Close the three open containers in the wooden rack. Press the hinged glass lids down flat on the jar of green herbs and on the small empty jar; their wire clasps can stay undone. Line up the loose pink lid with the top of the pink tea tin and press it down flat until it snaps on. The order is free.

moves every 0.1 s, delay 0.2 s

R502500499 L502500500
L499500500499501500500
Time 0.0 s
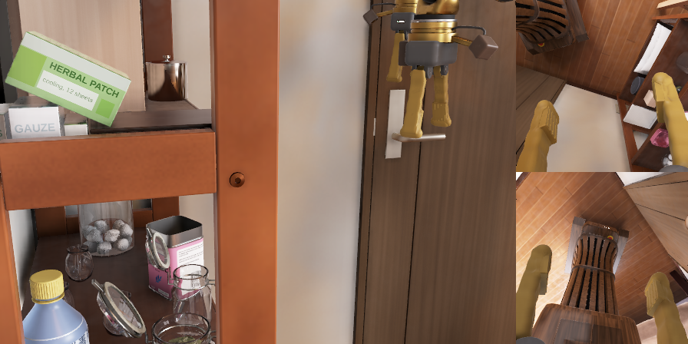C515 R574526538500600500562500579100e641472574 L561537455502600500438501421100e622433461

L495503502497503501500
L487507507494508501500
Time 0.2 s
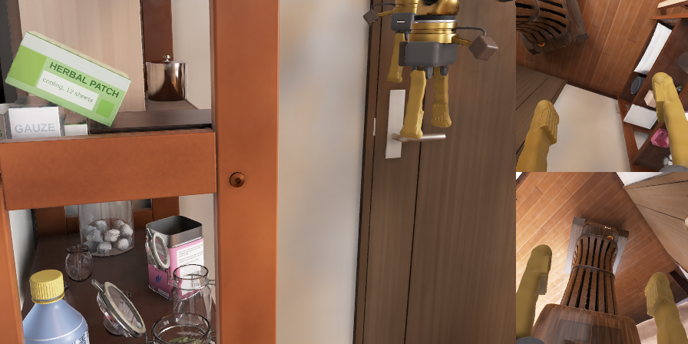C515 R574526538500600500562500579100e641472574 L561537455502600500438501422100e622433461

L480511512491512502500
L473515516489516502500
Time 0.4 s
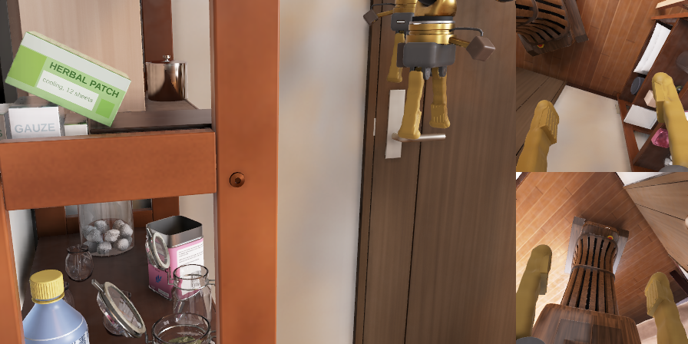C515 R574526538500600500562500579100e641472574 L560538456501600497436498423100e620434463

L470518519487518502500e461522536
L468519520486519503500e459523531
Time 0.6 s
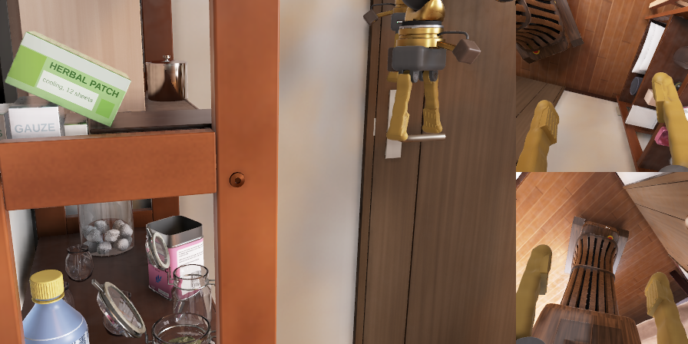C515 R574526538500600500562500579100e641472574 L555540459500600491430493429100e616436468

R502499499 L467519520486519503500e459523527
L467519519486519503500e459524525
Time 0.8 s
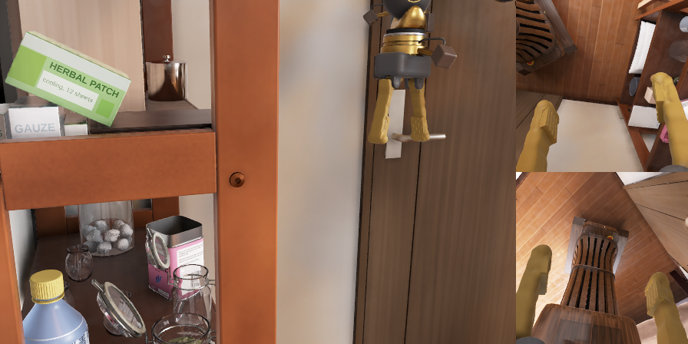C515 R574526538500600500562500579100e641472574 L550544462498598483423487438100e612439472

L467519519486520503500e460527525
L467519519486520503500e461529525
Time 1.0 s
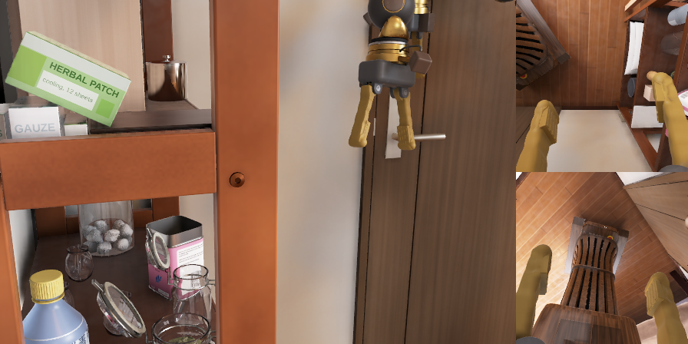C515 R574526538500600500562500579100e641472574 L544547465494597475417482448100e607441475

L467519518486520503500e463531524
L467519517486520503500e463532523
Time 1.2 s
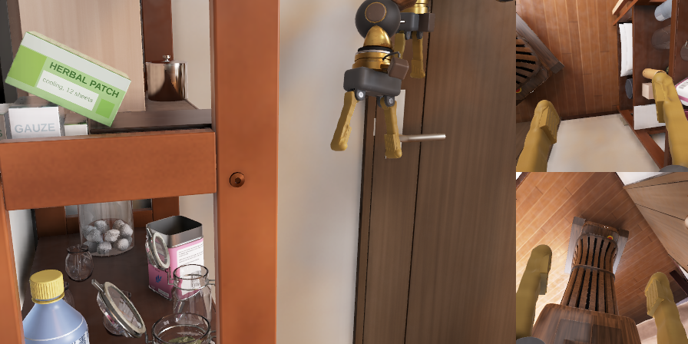C515 R574526538500600500562500579100e642472574 L539550468490594468411477460100e602445478

L467519516486520503500e464534522
L468519516486520503500e465535521
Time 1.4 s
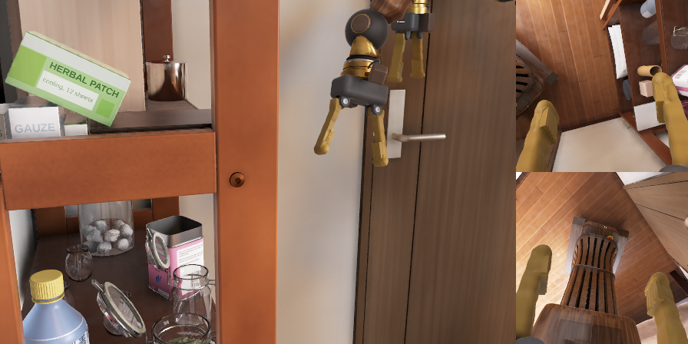C515 R574526538500600500562500579100e642472574 L533553471484591462408473472100e598448481

L468519516486520503500e466537519
L468519515486520504500e467538517
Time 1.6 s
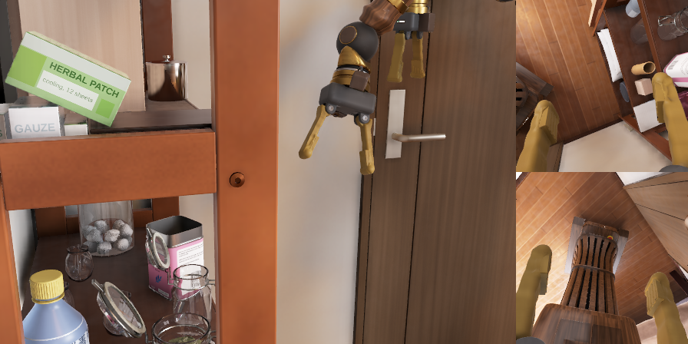C515 R574526538500600500562500579100e642472574 L527557474479588457406470485100e593452484

L468518515486520504500e470540518
L468518514486519503500e471541517
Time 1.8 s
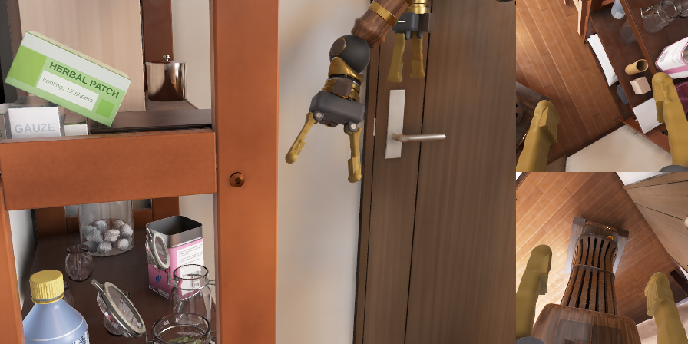C515 R574526538500600500562500579100e642472574 L522560477472584452405468498100e590457486

L468518513486519503500e473542516
L469518512486520503500e472543513
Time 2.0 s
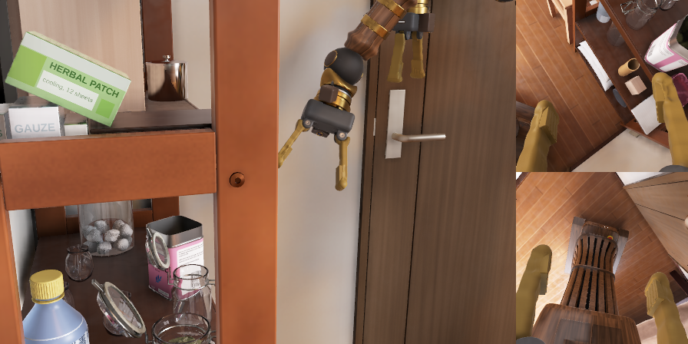C515 R574526538500600500562500579100e642472574 L516563479466579449406467511100e586462489

L469519512486520503500e476544514
L470518511486520503500e476545512
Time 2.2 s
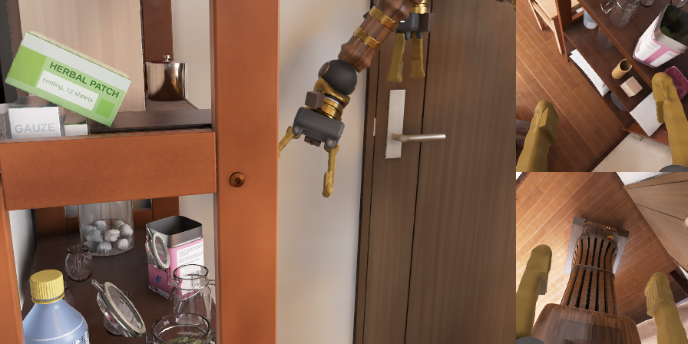C515 R574526538500600500562500579100e642472574 L511566481459574447409467524100e583467491

L469518511486520503500e477546510
L470518510485520503500e479547509
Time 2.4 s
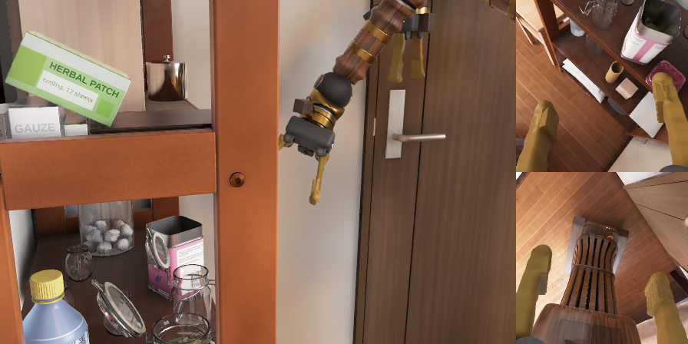C515 R574525538500600500562500579100e642472574 L505570484452570446413468537100e581472493

L470518509485520503500e483548510
L470518509485521503500e485549510
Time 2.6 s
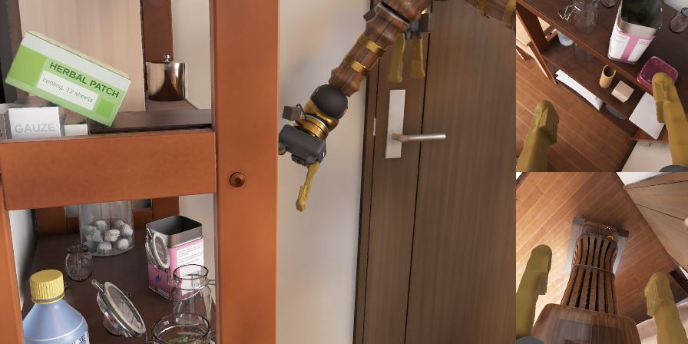C515 R574526538500600500562500579100e642472574 L500573485445564446418471549100e579478495

L471518509486521503500e481547504
L471518509486520503500e481546500
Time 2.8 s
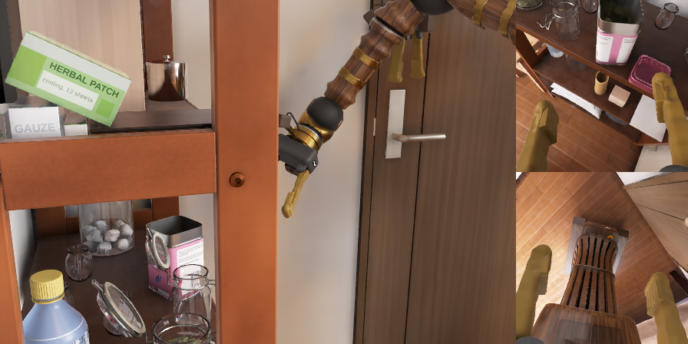C515 R574525538500600500562500579100e642472574 L495576487439559448424474560100e578484497

L471518507486520503500e481548499
L471518506486520504500e483549498
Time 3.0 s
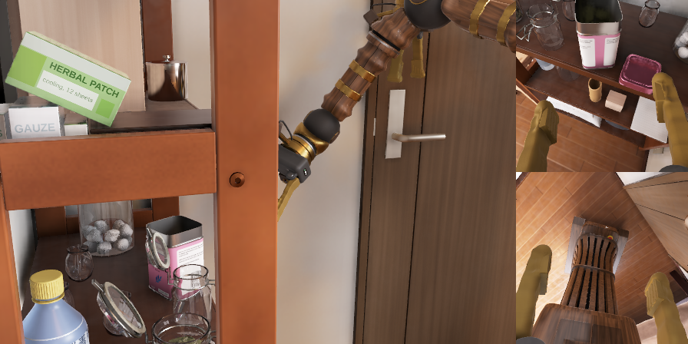C515 R574526538500600500562500579100e642472574 L490579489432554451432479570100e576489498

L472518506485520503500e486549497
L474517506486520503500e487548496
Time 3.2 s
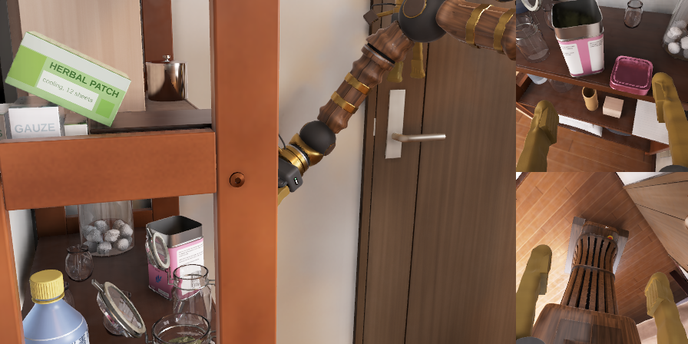C515 R574526538500600500562500579100e641472574 L485582490426549454440484579100e574495498

L475516505486519503500
L480514504488517503500
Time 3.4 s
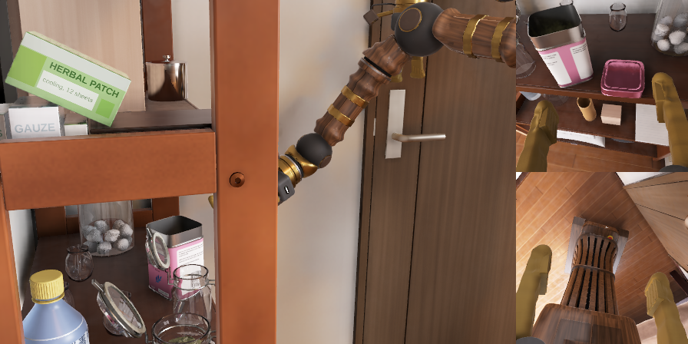C515 R574526538500600500562500579100e642472574 L480585491421544459450490586100e573502499

L485510503491513502500
L491506501494509501500
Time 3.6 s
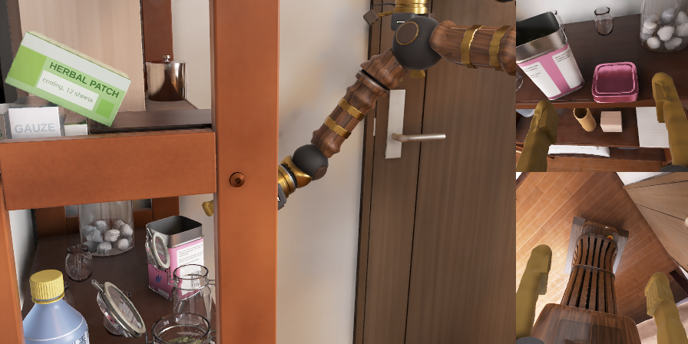C515 R574526538500600500562500579100e642472574 L476588492416540464459496591100e573507499

L497502500
hold
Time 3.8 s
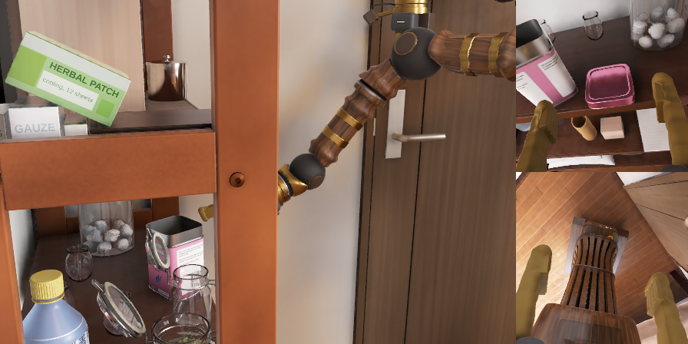C515 R574526538500600500562500579100e642472574 L473590493414538467464499593100e572510499

hold
hold
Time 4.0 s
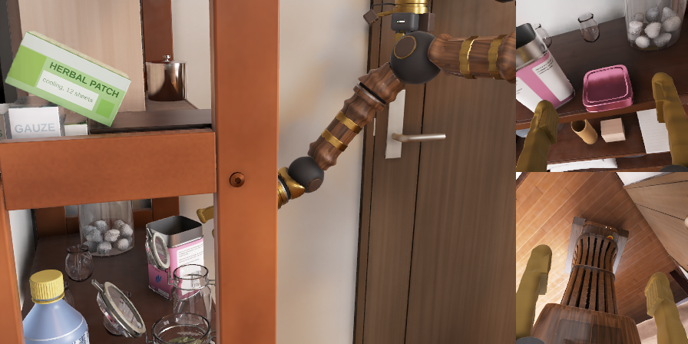C515 R574526538500600500562500579100e642472574 L473590493413538468466500594100e572511499

hold
hold
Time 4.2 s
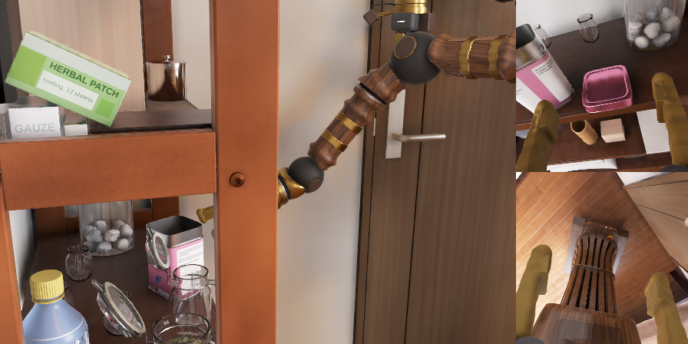C515 R574526538500600500562500579100e642472574 L473590493413538468466500594100e572511499

hold
L503498498
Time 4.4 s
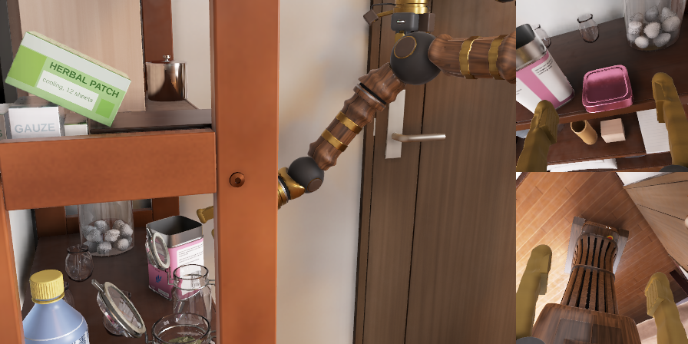C515 R574526538500600500562500579100e642472574 L473590493413538468466500594100e572511499

hold
hold
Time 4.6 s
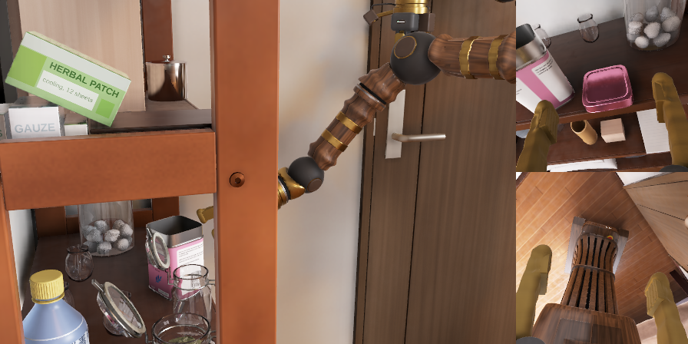C515 R574526538500600500562500579100e642472574 L473590493413538468466500594100e572511499

hold
L498504496500501502490
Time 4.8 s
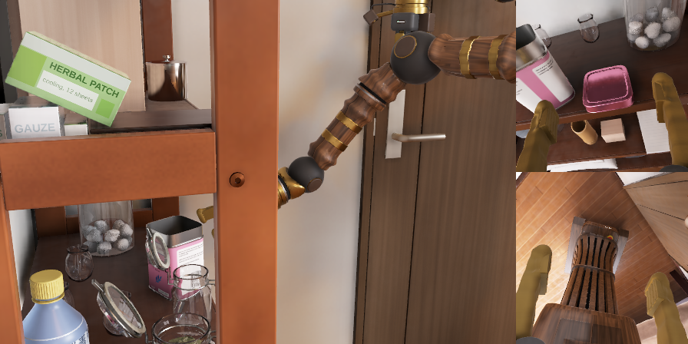C515 R574526538500600500562500579100e642472574 L473590493413538468466500594100e572511499

L492511494500502503500
L484520491499503505500
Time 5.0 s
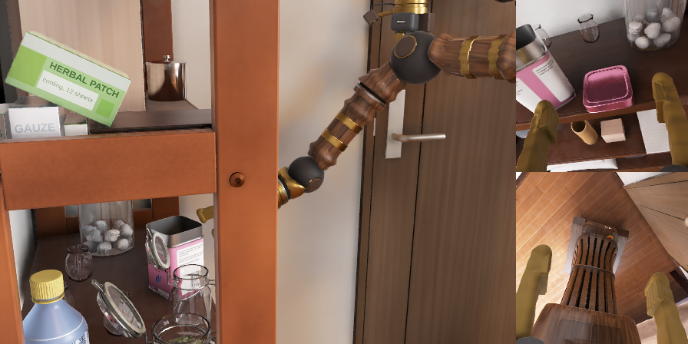C515 R574526538500600500562500579100e642472574 L472590493413537468466500594097e572511499

L479525489499504505500
L481523490499504505500
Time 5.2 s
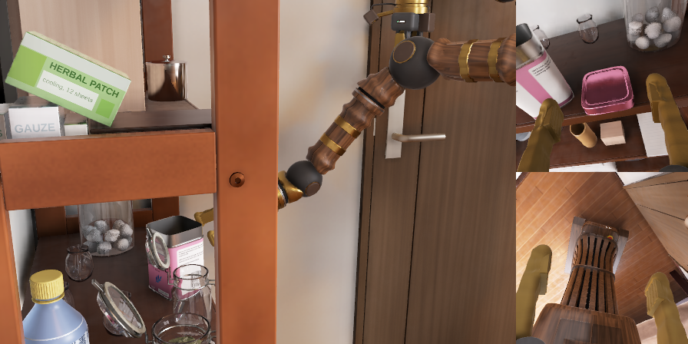C515 R574526538500600500562500579100e642472574 L470593492412535469467500594090e571516497

L486517491
L491512494499502502500
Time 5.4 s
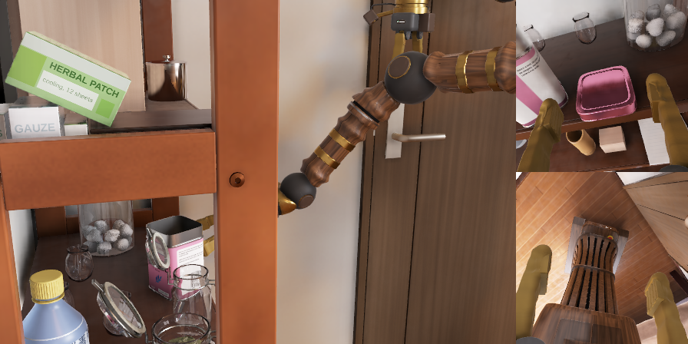C515 R574526538500600500562500579100e642472574 L465598491410533471469500595090e568523494

L495508494
L498505495
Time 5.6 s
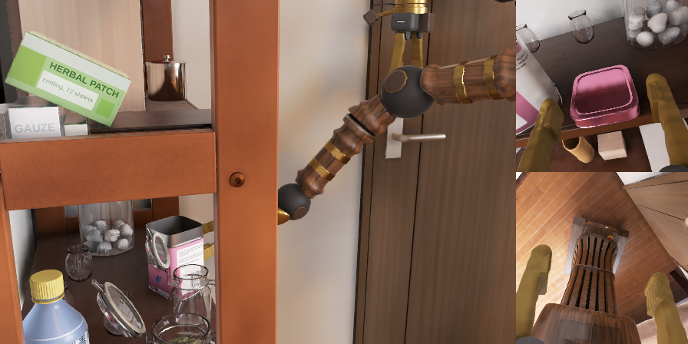C515 R574526538500600500562500579100e642472574 L463600490409531471470500595090e567527491

hold
hold
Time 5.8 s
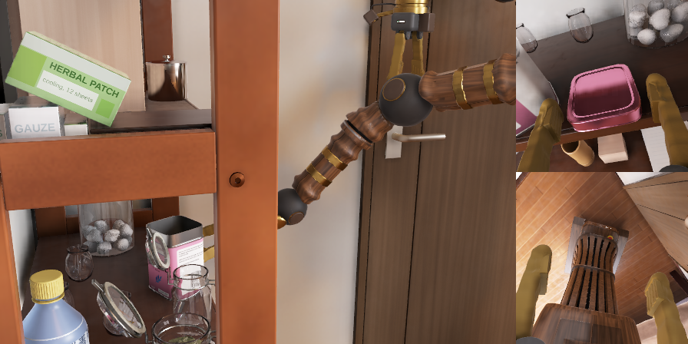C515 R574526538500600500562500579100e642472574 L461601489409531471470500595090e566529489

hold
hold
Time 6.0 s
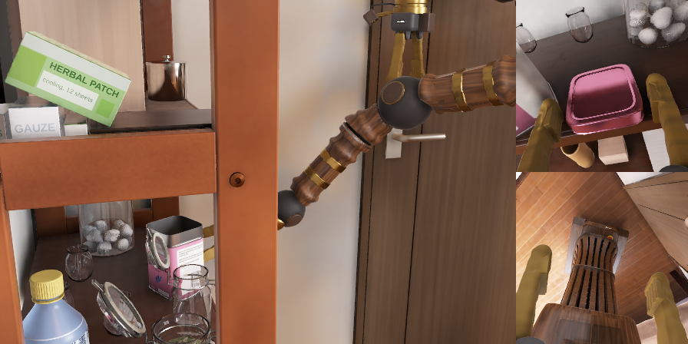C515 R574526538500600500562500579100e642472574 L461602489409531471470500595090e565530489

L506498498500501500460
L506498498500501500460
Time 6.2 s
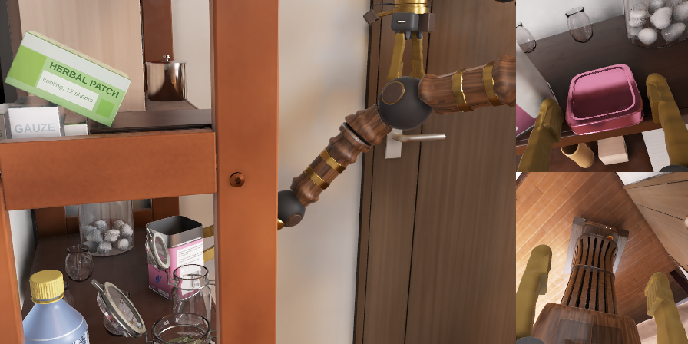C515 R574526538500600500562500579100e642472574 L461602489409531472470500595090e565530489

L505498499500501500460
L505498499501500500490
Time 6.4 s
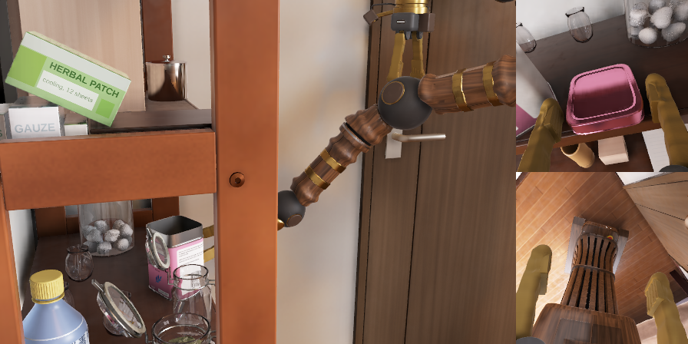C515 R574526538500600500562500579100e642472574 L461602489409531472471500596081e566530489

L505498498501500500490
L505498498500500500490
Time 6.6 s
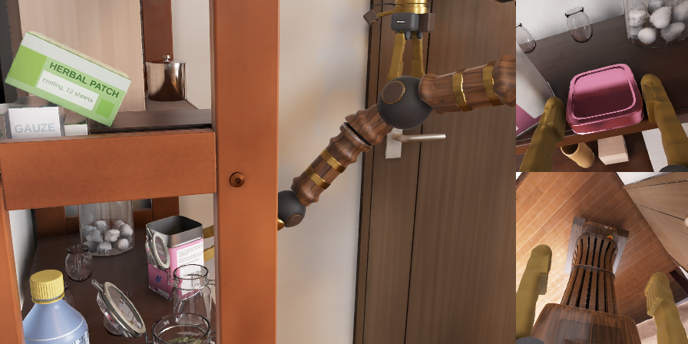C515 R574526538500600500562500579100e642472574 L461602489409531472471500596080e566530489

hold
hold
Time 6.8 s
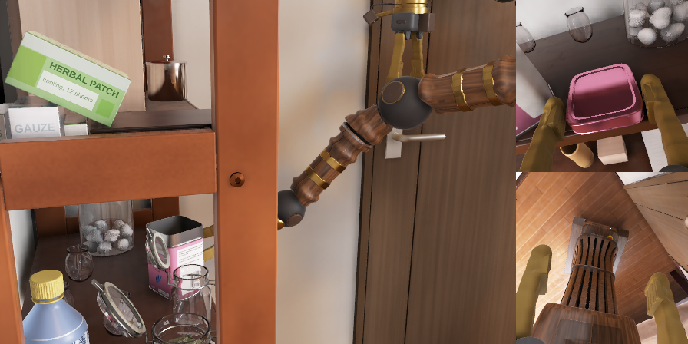C515 R574526538500600500562500579100e642472574 L461602489409531472470500596080e566530489

hold
hold
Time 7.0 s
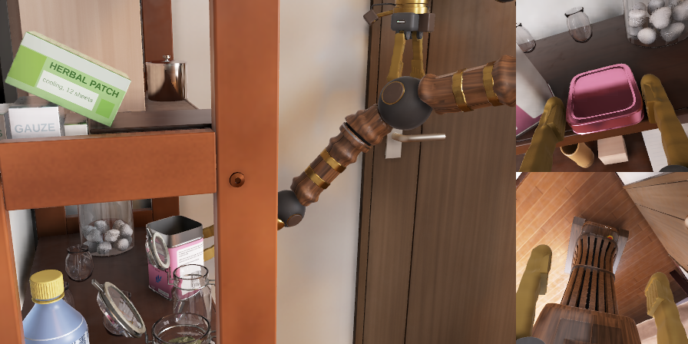C515 R574526538500600500562500579100e642472574 L461602489409531472470500595080e565530489

hold
hold
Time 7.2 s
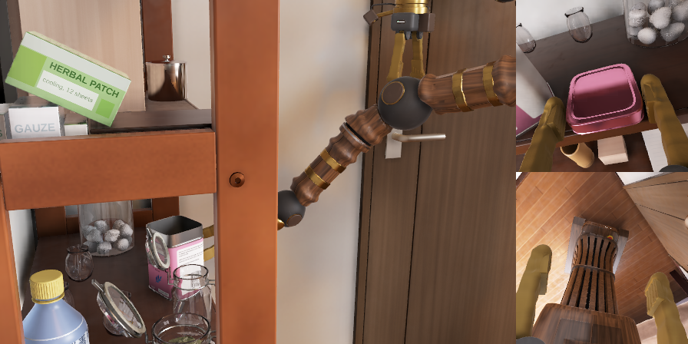C515 R574526538500600500562500579100e642472574 L461602489409531472470500595080e565530489

L505492498
L505484499
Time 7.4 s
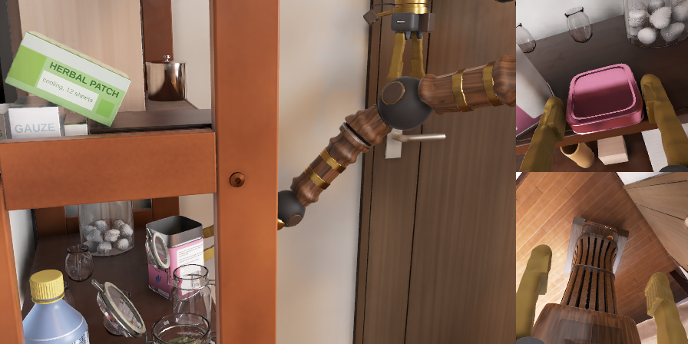C515 R574526538500600500562500579100e642472574 L461602489409531472470500595080e565530489

L505470501500498501500
L506458501499495501500
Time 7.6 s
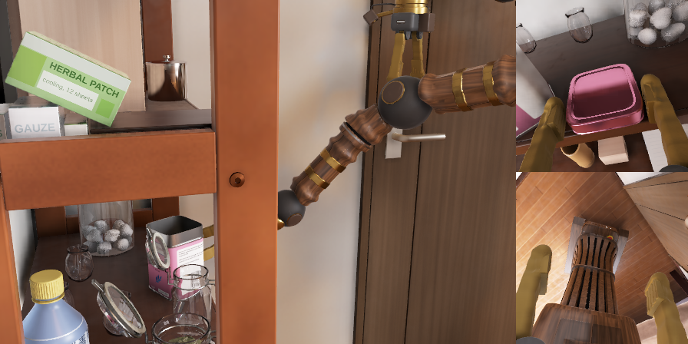C515 R574526538500600500562500579100e642472574 L461600489409531472470500596080e566528490

L505447501498491501500
L505441499497489501500
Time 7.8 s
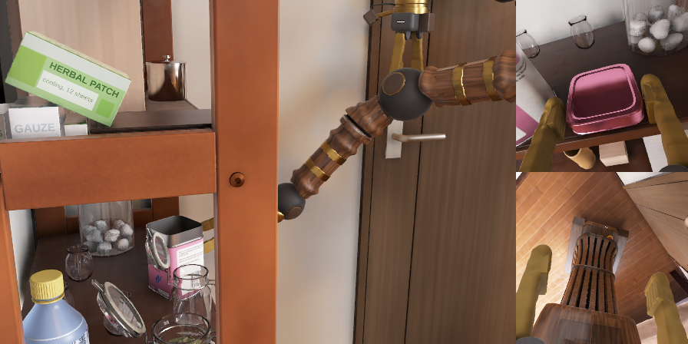C515 R574526538500600500562500579100e642472574 L461594490410530470469500595080e566523492

L505441493497486500500
L506446485496484501500
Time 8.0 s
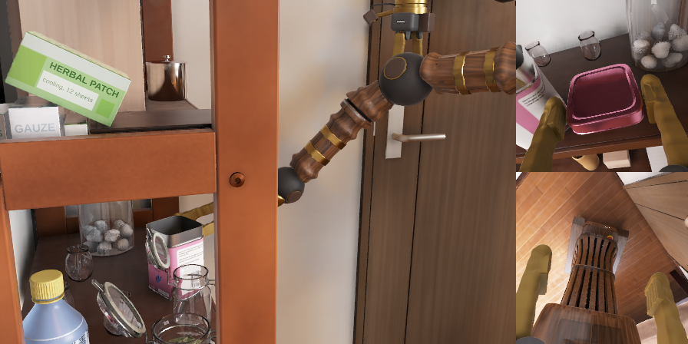C515 R574526538500600500562500579100e642472574 L461585490411529464463502593080e567516493

L508461469496481501500
L509477456495480501500
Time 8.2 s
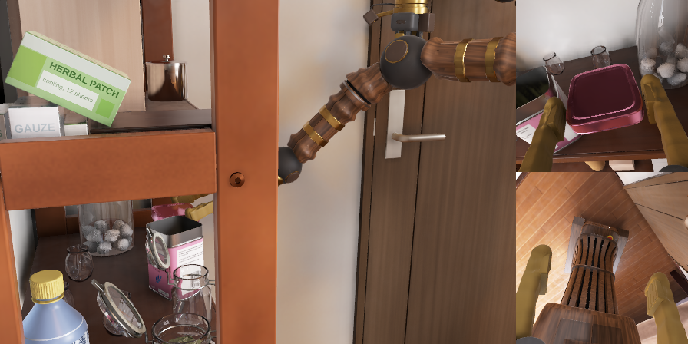C515 R574526538500600500562500579100e642472574 L462576488415528456455503589080e566509493

L510491448495480501500
L510498448495482501500e479523477
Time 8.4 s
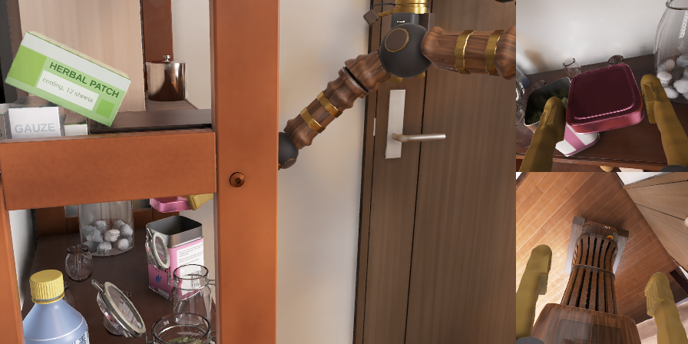C515 R574526538500600500562500579100e642472574 L463571482420527446445505583080e565507492

Re493510499 L509501457496486501500e482525479
L508500468497490501500
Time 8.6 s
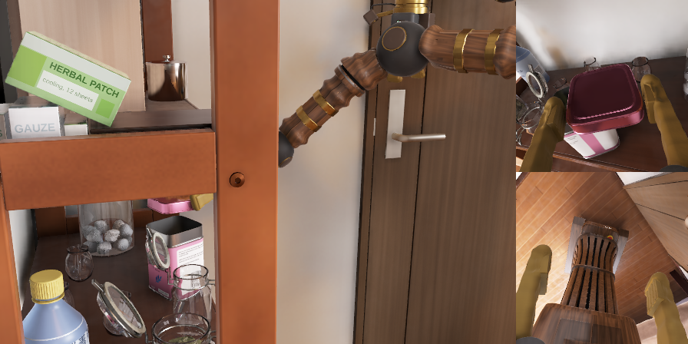C515 R574526538500600500562500579100e642472574 L464571474427525437436507577080e563507489

L505499481498494501500
hold
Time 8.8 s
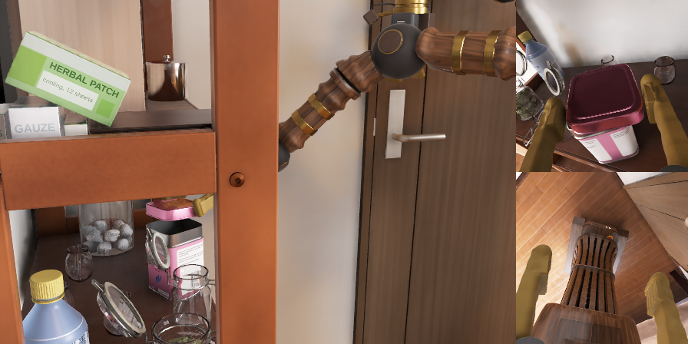C515 R574525538500600500562500579100e641472574 L465571468431523431431508572080e561508487

hold
hold
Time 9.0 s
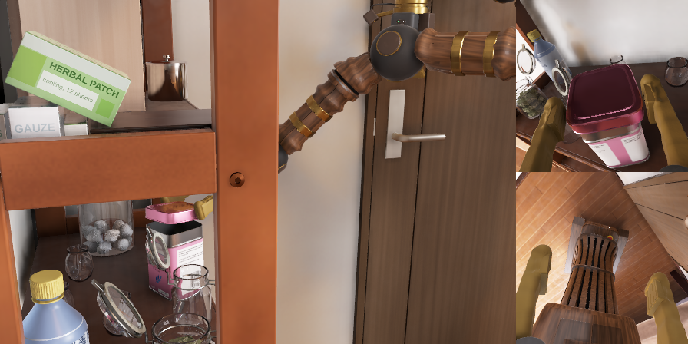C515 R574526538500600500562500579100e641473574 L465571466433522429429509570080e560508486

hold
L504502500
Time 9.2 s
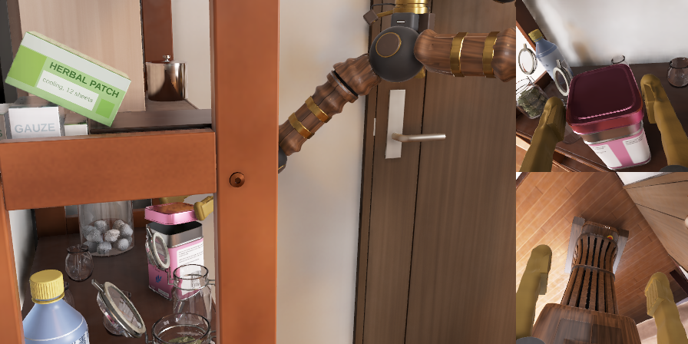C515 R574526538500600500562500579100e641473574 L465571466433522429429509570080e560509486

L504505499
L504505498
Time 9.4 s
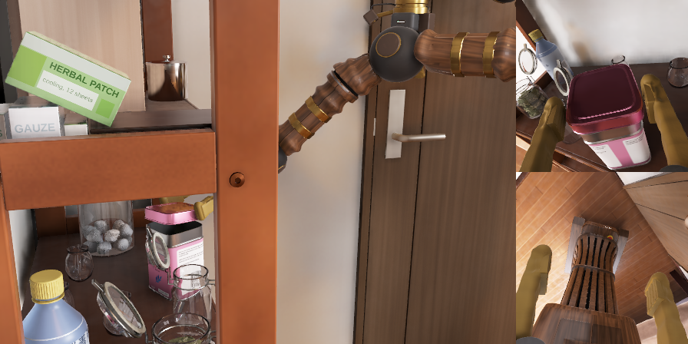C515 R574526538500600500562500579100e641473574 L465571466433522429429509570080e560509486

L504503495
L503501493
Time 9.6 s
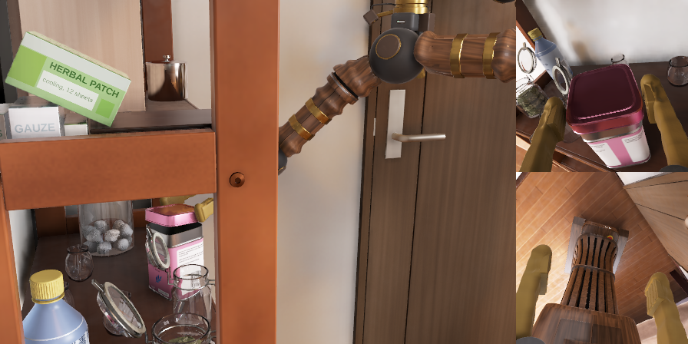C515 R574526538500600500562500579100e641473574 L465573466433522429429509570080e560510486

L503501493501500500500
L503503495502500500500
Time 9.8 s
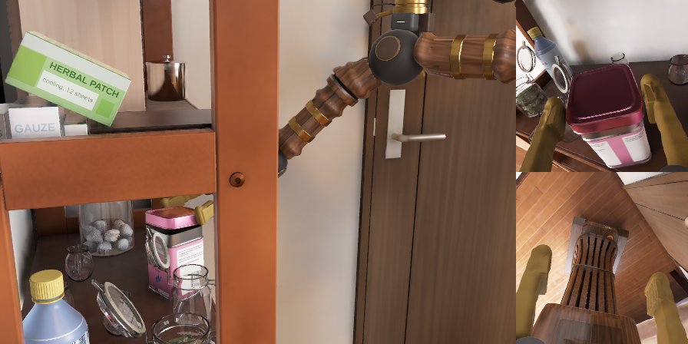C515 R574526538500600500562500579100e641473574 L465573465433522429429509570080e560510486

L503505497504500500500
L503508498508500500500
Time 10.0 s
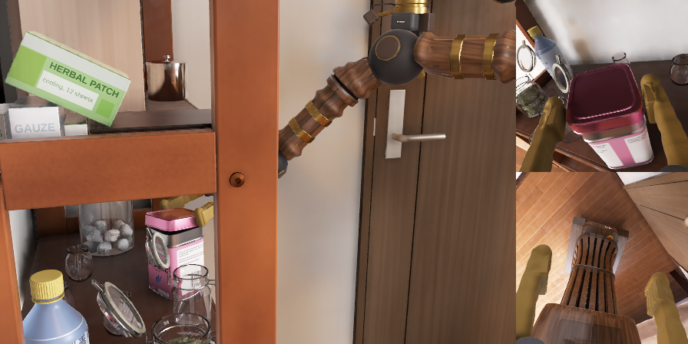C515 R574526538500600500562500579100e641473574 L465574464433523429429508570080e560510486

L503509498511500500500
L503506499510501500500
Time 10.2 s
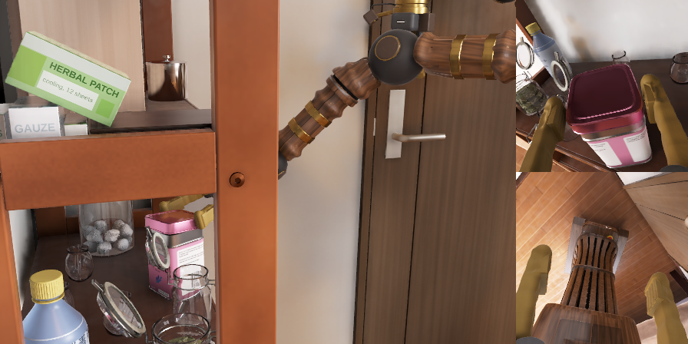C515 R574526538500600500562500579100e641473574 L465575464433525430429506570080e560510486

hold
hold
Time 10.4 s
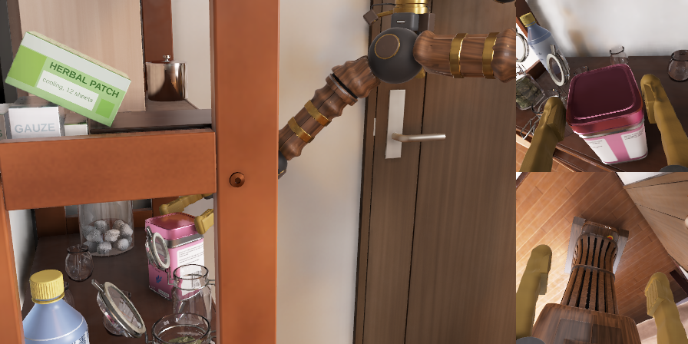C515 R574526538500600500562500579100e641473574 L465577464433529432429501570080e560508485

L503499499501500500500
hold
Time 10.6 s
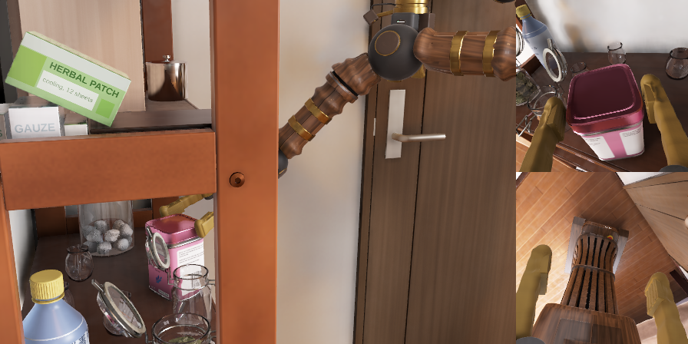C515 R574526538500600500562500579100e641473574 L465577464433531433429500571080e560508485

hold
hold
